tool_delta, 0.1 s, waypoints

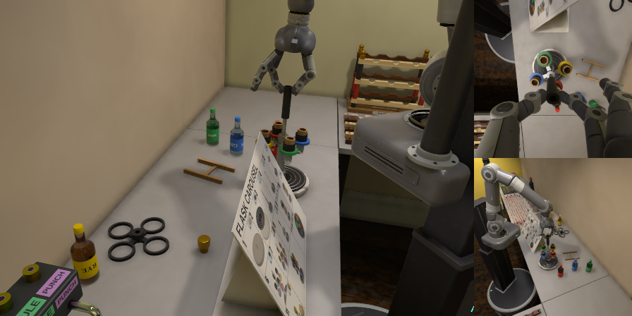R 161 324 1066, -5 100 0, -97 -5 23, 17, tips 0 -22 175, 30 95 176, 0 18 177, -30 97 175. Base. Camera 660, 2 47 88, 100 -3 0

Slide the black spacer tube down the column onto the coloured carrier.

R499499525501499500486t500517493i500500501m500474489r500500500 B500500500
